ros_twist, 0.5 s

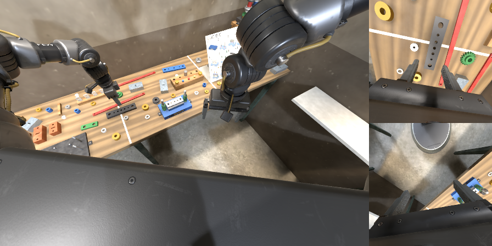R 374 -95 298, 0 0 -100, 0 100 0, 110. L 540 451 118, 0 -1 -100, 84 55 0, 58. Base. Camera 114 9 699, 48 6 -88, 12 -99 0

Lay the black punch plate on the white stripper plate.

right_twist: {linear: {x: 0.000, y: 0.001, z: 0.000}, angular: {x: 0.00, y: 0.00, z: 0.00}}
right_gripper: {position: 0.110}
left_twist: {linear: {x: -0.011, y: 0.040, z: -0.105}, angular: {x: 0.00, y: 0.00, z: 0.00}}
left_gripper: {position: 0.058}
cmd_vel: {linear: {x: 0.000, y: 0.000}, angular: {z: 0.000}}
